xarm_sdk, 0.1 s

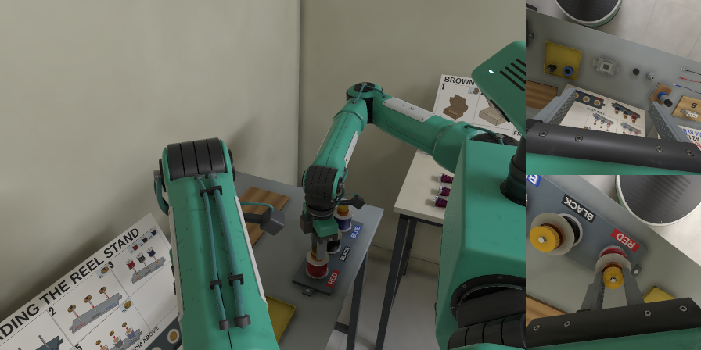R 414 -126 895, 0 1 -100, -62 78 0, 27. L 464 286 1168, 0 0 -100, 0 100 0, 110. Base. Camera 228 643 1644, 33 -77 -55, -93 -37 -3
right.set_servo_cartesian([414.3, -125.9, 894.5, 179.8, 0.5, -141.5])
right.set_gripper_position(210)
left.set_servo_cartesian([464.3, 285.5, 1167.9, -180.0, -0.1, -180.0])
left.set_gripper_position(850)
base.move(0.0, 0.0, 0.0)

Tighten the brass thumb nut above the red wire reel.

right.set_servo_cartesian([414.1, -125.1, 893.9, 179.5, 0.1, -170.4])
right.set_gripper_position(125)
left.set_servo_cartesian([464.4, 285.6, 1168.4, -180.0, -0.1, -180.0])
